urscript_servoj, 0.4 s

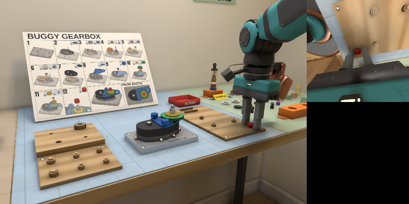R joints 39 -21 133 0 68 72, 338 -225 823, 0 0 -100, 93 -36 0, 26. Camera 132 411 1044, 64 -73 -26, -75 -66 0
servoj([0.6840, -0.3644, 2.3214, 0.0025, 1.1826, 1.2559])
rq_move(194)

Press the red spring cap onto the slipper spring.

servoj([0.6832, -0.3635, 2.3217, 0.0019, 1.1825, 1.2569])
rq_move(254)
